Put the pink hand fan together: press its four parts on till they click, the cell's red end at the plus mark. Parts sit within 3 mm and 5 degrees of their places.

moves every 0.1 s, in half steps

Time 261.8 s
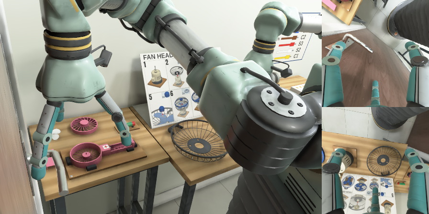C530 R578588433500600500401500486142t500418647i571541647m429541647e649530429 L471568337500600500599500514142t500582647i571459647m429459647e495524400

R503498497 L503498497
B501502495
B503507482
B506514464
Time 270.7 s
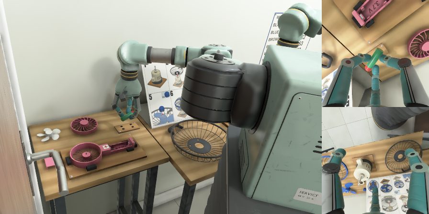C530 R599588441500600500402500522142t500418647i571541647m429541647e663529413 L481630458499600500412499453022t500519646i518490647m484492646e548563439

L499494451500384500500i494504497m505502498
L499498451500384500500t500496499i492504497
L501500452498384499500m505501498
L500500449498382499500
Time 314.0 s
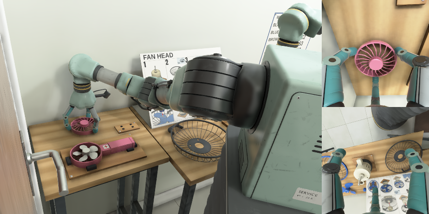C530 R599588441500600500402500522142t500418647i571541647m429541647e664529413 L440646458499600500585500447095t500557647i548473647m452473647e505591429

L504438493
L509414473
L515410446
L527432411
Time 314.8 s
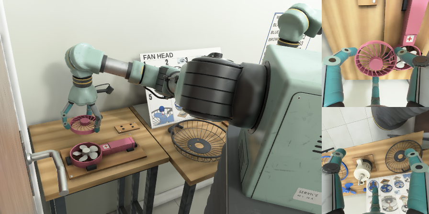C530 R599588441500600500402500522142t500418647i571541647m429541647e664529413 L447630436499600501585501447095t500557647i548473647m452473647e516583436

L537498369e524490507
L532508389e515500502
L524518419
L514518453
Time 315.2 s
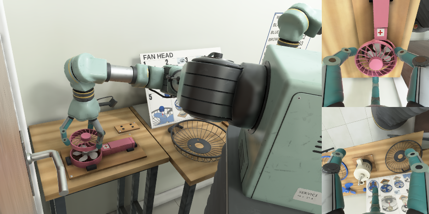C530 R599588441500600500402500522142t500418647i571541647m429541647e664529413 L453631417499600501585501447095t500557647i548473647m452473647e519582436

hold
L502502492
hold
hold
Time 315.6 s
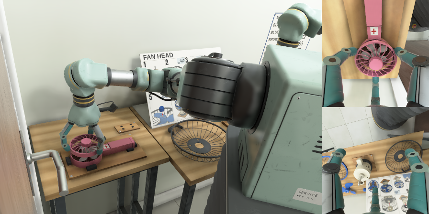C530 R599588441500600500402500522142t500418647i571541647m429541647e663529413 L453633414499600500585500447095t500557647i548473647m452473647e519583436

L501504498
L500510500
L500514500
L500514500
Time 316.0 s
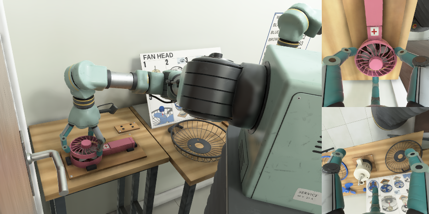C530 R599588441500600500402500522142t500418647i571541647m429541647e664529413 L453635415499600500585500447095t500557647i548473647m452473647e519585435

L501512498
L501510498
L501506498
L501504498
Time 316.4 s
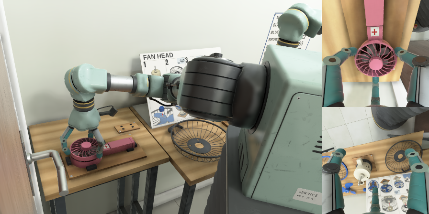C530 R599588441500600500402500522142t500418647i571541647m429541647e664529413 L453637415499600500585500447095t500557647i548473647m452473647e520587434

L502504497
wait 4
Lt500497500i496502500m504502500
Lt500501500i500500501m500500501
Lt500502500i501499500m499499500
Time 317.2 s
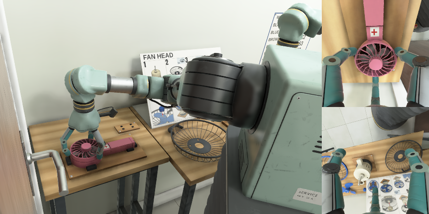C530 R599588441500600500402500522142t500418647i571541647m429541647e664529413 L453638415499600500585500447096t500557647i548472647m452473647e520588433

Lt500503500i502499500m498499500
Lt500504500i503498500m497498500
Lt500502500
Li503499500
hold
Li501499499m499499499
L501496498
L501488498
L501474498
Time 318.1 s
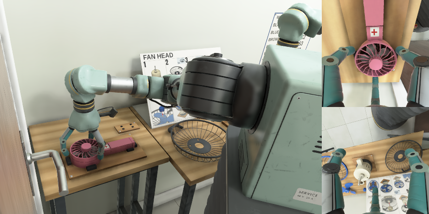C530 R599588441500600500402500522142t500418647i571541647m429541647e664529413 L453638415500600500585500447105t500561647i552470646m448470647e520588433

L499468497
hold
hold
hold
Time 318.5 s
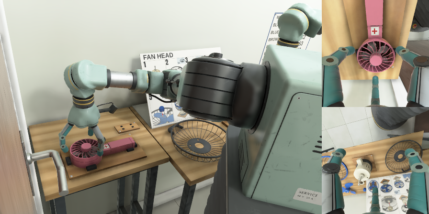C530 R599588441500600500402500522142t500418647i571541647m429541647e664529413 L453634415499600500585500447105t500561647i552469646m447470646e519585435

hold
L504494498t500491500i492505500m508504500
Lt500497500i497502501m503502501
Lt500494500i493504501m507504501
Lt500497500i496503500m504503500
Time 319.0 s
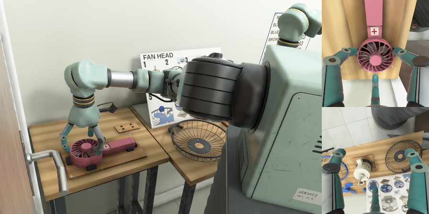C530 R599588441500600500402500522142t500418647i571541647m429541647e664529413 L453634415499600500585500447093t500555647i547473647m453473647e519584435

Lt500492500i497502500m503502500
L501498498i496502500m504502500
L501500498t500499500
L501504498t500499500i497501500
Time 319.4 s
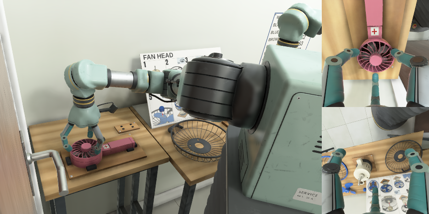C530 R599588441500600500402500522142t500418647i571541647m429541647e664529413 L453634415499600500585500447083t500549647i543475647m457475647e519584435

L502512497t500495499i493504499m507504499
L502520497t500498499i498502499m503501499
L502526497i501500500m499500500
L502534497t500502500m499499500
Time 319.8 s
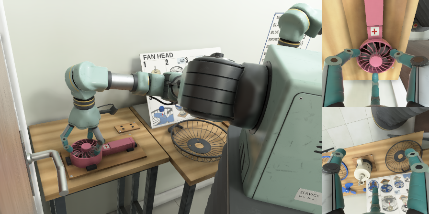C530 R600588441500600500402500522142t500418647i571541647m429541647e663529413 L453636415499600500585501447079t500546645i542476646m459476646e519586434

L502534497
Lt500503502m499500501
Lt500504502
hold
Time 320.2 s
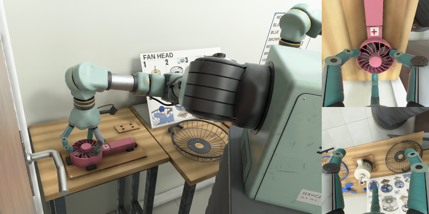C530 R600588441500600500402500522142t500418647i571541647m429541647e663530413 L453636415499600500585501447079t500546645i542475646m459475645e519587434

Lt500505502m498501502
L502524497t500509502i503500501m495500502
L502488497t500520502i511495501m486495502
L505448496t500531500i522489500m476489501
L511408490t500534498i530484498m465483498
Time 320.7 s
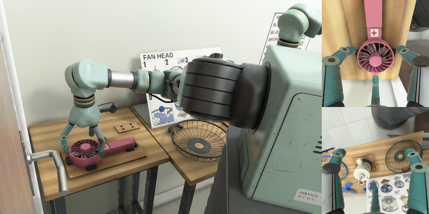C530 R599588442500600499402500522142t500418647i571541647m429541647e663530413 L453632415500600499585500447118t500570647i557468647m442468648e519585435

L522378483t500521498i521488498m476486497
L539376469t500508500i510494499m491494499
L549384464i501499501m501499501
L551406465t500498501
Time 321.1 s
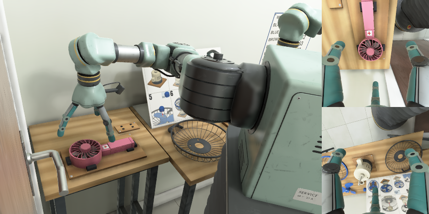C530 R599588441500600500402500522142t500418647i571541647m429541647e664529413 L459613410499600500585501447142t500583646i572459646m427458646e520565441

L543428470m503501501
L527458481t500499500i499500500
hold
hold
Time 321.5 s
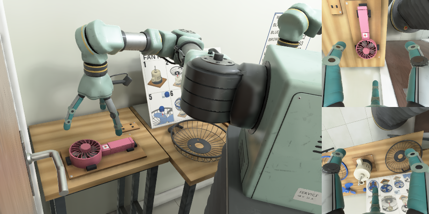C530 R599588441500600500402500522142t500418647i571541647m429541647e663529413 L464606408499600500585501447142t500582647i571459647m429459647e523556443

L502496497
hold
hold
hold
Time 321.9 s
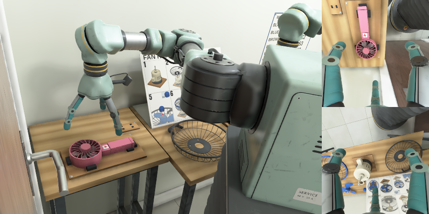C530 R599588441500600500402500522142t500418647i571541647m429541647e663529413 L464606408499600500585500447142t500582647i571459647m429459647e523555443

hold
hold
hold
hold
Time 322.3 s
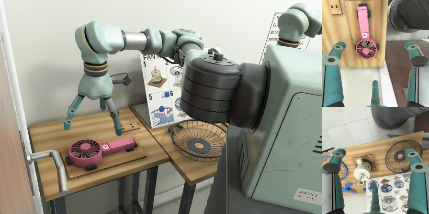C530 R599588441500600500402500522142t500418647i571541647m429541647e663529413 L464606408499600500585500447142t500582647i571459647m429459647e523555443

done
